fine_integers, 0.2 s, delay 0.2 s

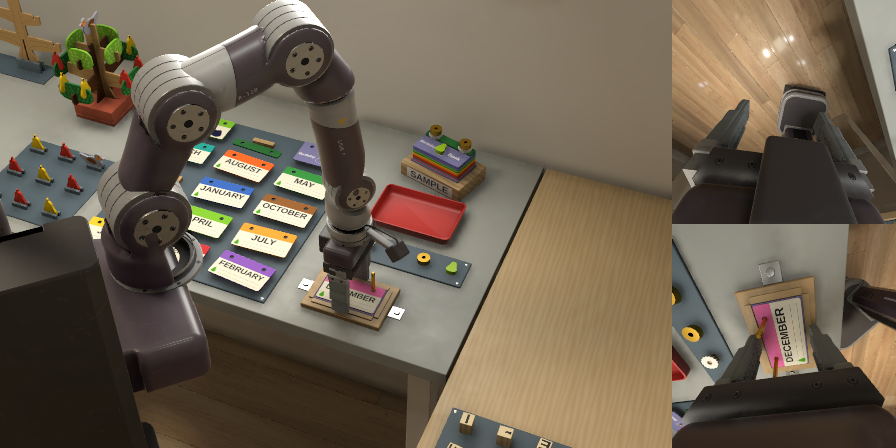R 81 -484 22, 0 0 -100, -71 71 0, 68. L 451 236 100, 0 0 -100, 0 -100 0, 94. Base. Camera -987 -96 1235, 69 -24 -69, -35 -94 -3
8139,-48430,2211,-12019,28989,37,6811,45067,23556,10028,-31400,0,29,9400,0,0,0

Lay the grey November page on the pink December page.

9854,-47146,6806,-12019,28991,34,6811,45067,23546,10033,-31410,1,16,9400,-2,7,1
